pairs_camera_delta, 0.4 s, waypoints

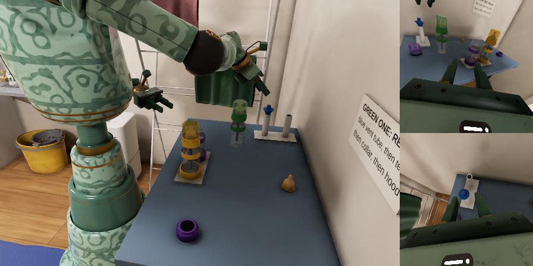R 223 -153 903, 64 58 50, 24 47 -85, 38. L -130 -97 958, 74 46 -48, -65 36 -67, 40. Base. Camera 502, 2 -88 -48

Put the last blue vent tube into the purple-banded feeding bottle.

R: position x=+39 y=+18 z=+37 rotation rx=+0.7 ry=-6.0 rz=-5.4 | L: position x=+0 y=+0 z=+0 | base forward=+0 left=+0 turn_left=+0.0
